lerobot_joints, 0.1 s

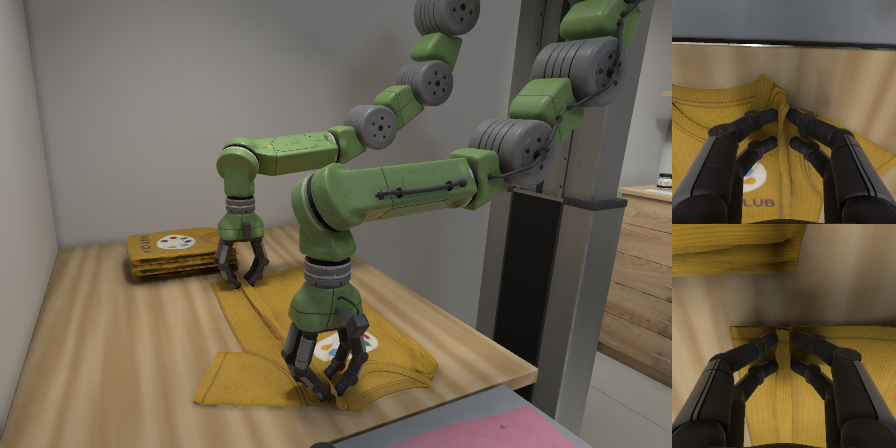R joints 0 17 26 41 149 100 -31, 571 -201 16, 1 0 -100, -100 0 -1, 15, tips 18 -14 147, 18 16 146, -18 15 147, -18 -16 147. L joints 1 19 15 52 147 104 -33, 566 204 16, 1 0 -100, 100 0 1, 8, tips 18 10 147, 18 -14 146, -18 -14 146, -18 15 146. Torso joints 812. Base. Camera 797 677 379, -44 -86 -26, -89 45 3
{"right_j1.pos": 0.5, "right_j2.pos": 16.5, "right_j3.pos": 26.2, "right_j4.pos": 41.0, "right_j5.pos": 149.4, "right_j6.pos": 100.0, "right_j7.pos": -31.4, "right_grip.pos": 12, "right_thumb_x.pos": 18.3, "right_thumb_y.pos": -14.4, "right_thumb_z.pos": 146.9, "right_index_x.pos": 18.4, "right_index_y.pos": 16.4, "right_index_z.pos": 146.4, "right_middle_x.pos": -18.4, "right_middle_y.pos": 15.4, "right_middle_z.pos": 146.7, "right_ring_x.pos": -18.4, "right_ring_y.pos": -15.5, "right_ring_z.pos": 146.9, "left_j1.pos": 0.8, "left_j2.pos": 19.3, "left_j3.pos": 15.5, "left_j4.pos": 51.9, "left_j5.pos": 147.5, "left_j6.pos": 104.1, "left_j7.pos": -33.3, "left_grip.pos": 6, "left_thumb_x.pos": 18.5, "left_thumb_y.pos": 10.0, "left_thumb_z.pos": 146.5, "left_index_x.pos": 18.4, "left_index_y.pos": -14.0, "left_index_z.pos": 145.9, "left_middle_x.pos": -18.4, "left_middle_y.pos": -14.5, "left_middle_z.pos": 145.9, "left_ring_x.pos": -18.4, "left_ring_y.pos": 14.8, "left_ring_z.pos": 146.1, "t1.pos": 811.6, "forward.pos": 0.0, "left.pos": 0.0, "turn_left.pos": 0.0}

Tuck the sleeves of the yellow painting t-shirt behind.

{"right_j1.pos": 0.5, "right_j2.pos": 15.9, "right_j3.pos": 26.1, "right_j4.pos": 41.1, "right_j5.pos": 149.4, "right_j6.pos": 99.9, "right_j7.pos": -31.4, "right_grip.pos": 5, "right_thumb_x.pos": 18.3, "right_thumb_y.pos": -9.4, "right_thumb_z.pos": 146.8, "right_index_x.pos": 18.4, "right_index_y.pos": 12.4, "right_index_z.pos": 146.4, "right_middle_x.pos": -18.4, "right_middle_y.pos": 10.4, "right_middle_z.pos": 146.6, "right_ring_x.pos": -18.4, "right_ring_y.pos": -9.5, "right_ring_z.pos": 146.8, "left_j1.pos": 0.8, "left_j2.pos": 18.9, "left_j3.pos": 15.4, "left_j4.pos": 52.0, "left_j5.pos": 147.6, "left_j6.pos": 103.9, "left_j7.pos": -33.2, "left_grip.pos": 1, "left_thumb_x.pos": 18.5, "left_thumb_y.pos": 5.0, "left_thumb_z.pos": 146.5, "left_index_x.pos": 18.4, "left_index_y.pos": -10.6, "left_index_z.pos": 146.5, "left_middle_x.pos": -18.4, "left_middle_y.pos": -11.1, "left_middle_z.pos": 146.5, "left_ring_x.pos": -18.4, "left_ring_y.pos": 10.8, "left_ring_z.pos": 146.6, "t1.pos": 811.0, "forward.pos": -0.2, "left.pos": 0.2, "turn_left.pos": 0.0}
